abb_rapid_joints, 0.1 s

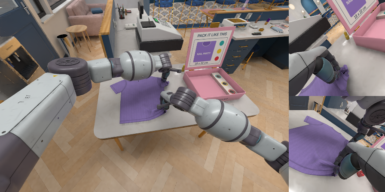R joints 47 47 -43 130 22 -84 54, 582 -166 41, 0 0 -100, 100 4 0, 1, tips 22 50 151, 30 71 153, 6 71 154. L joints 102 6 -97 72 47 -56 62, 833 -218 45, 1 0 -100, -94 33 -1, 0, tips 22 -49 151, 30 -69 153, 6 -72 153. Torso joints 467. Base. Head -5 50. Camera 200 -7 622, 64 -6 -77, -9 -100 0
T_ROB_R: MoveAbsJ [47.4,47.3,-43.0,130.2,21.7,-84.2,53.9], vmax, fine, tool0;
T_ROB_R: g_MoveTo 0.9;
T_ROB_R: Set_thumb [21.9,49.8,150.9];
T_ROB_R: Set_index [29.8,71.3,153.2];
T_ROB_R: Set_middle [5.8,71.1,153.6];
T_ROB_L: MoveAbsJ [101.9,5.9,-97.2,71.7,47.1,-56.2,61.8], vmax, fine, tool0;
T_ROB_L: g_MoveTo 0.2;
T_ROB_L: Set_thumb [21.6,-49.5,150.7];
T_ROB_L: Set_index [29.9,-68.5,152.7];
T_ROB_L: Set_middle [6.0,-71.6,153.1];
Set_torso [467.2];
Set_base [0.0,0.0,0.0];
Set_head [-5.0,50.1];

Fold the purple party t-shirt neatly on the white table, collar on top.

T_ROB_R: MoveAbsJ [47.7,47.2,-42.9,130.6,21.9,-84.8,54.0], vmax, fine, tool0;
T_ROB_R: g_MoveTo 0.0;
T_ROB_R: Set_thumb [21.9,52.0,150.2];
T_ROB_R: Set_index [29.7,68.5,152.3];
T_ROB_R: Set_middle [5.8,70.5,153.4];
T_ROB_L: MoveAbsJ [102.9,6.3,-97.9,72.6,47.6,-56.0,63.0], vmax, fine, tool0;
T_ROB_L: g_MoveTo 0.0;
T_ROB_L: Set_thumb [21.8,-51.2,150.2];
T_ROB_L: Set_index [29.9,-67.3,152.3];
T_ROB_L: Set_middle [6.0,-71.5,153.1];
Set_torso [465.5];
Set_base [-0.1,-0.1,0.0];
Set_head [-4.9,50.1];
